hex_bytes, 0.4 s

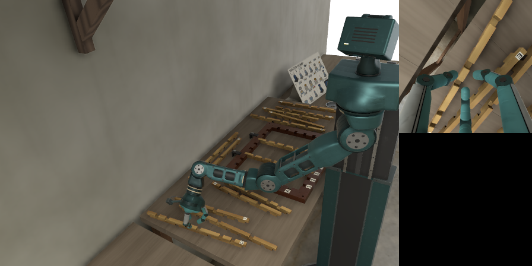R -153 1020 972, -12 99 6, 47 0 89, 35, tips 0 -26 152, 22 13 152, -22 13 152. Base. Camera 1072, -6 52 85, 99 12 0

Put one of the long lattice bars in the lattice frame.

7C981C91D7FC80381ACF68008407FF7C17E18018337E1800800800800
